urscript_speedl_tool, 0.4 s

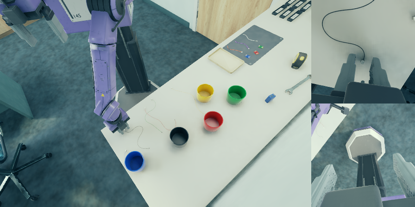R -371 287 422, 0 100 0, -100 0 -1, 94. L -247 710 289, 0 100 -1, -72 0 -70, 26. Camera 735, -11 86 50, 99 13 0

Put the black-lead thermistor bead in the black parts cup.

speedl(in_tool([0.000, 0.000, 0.000, 0.00, 0.00, 0.00]), a=5) # right
rq_move(0) # right
speedl(in_tool([-0.002, 0.000, 0.014, 0.00, 0.00, 0.09]), a=5) # left
rq_move(255) # left
